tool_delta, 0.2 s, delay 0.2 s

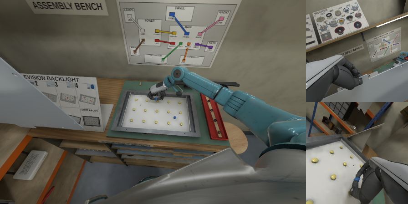R 16 543 443, -5 100 0, -100 -5 8, 3, tips 18 33 106, 18 58 108, 7 45 63. L -449 51 175, 40 91 13, 0 15 -99, 0, tips 14 -42 124, 20 -53 125, 3 -54 125. Base. Head -20 52. Camera 612, 0 79 62, 100 0 0

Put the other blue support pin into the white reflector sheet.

R514582513500500500497t501506496i502491495m500500500 L500500499500500500500t504475488i499519490m501507496 B500500500 E501500
